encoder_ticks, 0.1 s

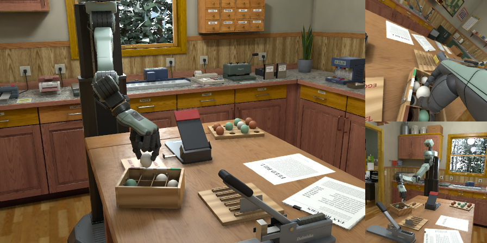R joints 8 48 55 31 -81 -54, 813 11 131, 1 1 -100, 68 73 2, 18, tips 20 31 148, 20 82 150, 8 54 75, -14 52 67. Torso joints 708. Base. Camera 1932 -252 574, -91 32 -27, 34 94 -2
2141,2593,2676,2399,1129,1430,18,20,31,148,20,82,150,8,54,75,-14,52,67,708,0,0,2048

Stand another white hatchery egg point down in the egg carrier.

2141,2590,2647,2402,1156,1414,3,22,49,144,23,63,145,8,54,76,-14,52,67,708,0,0,2048
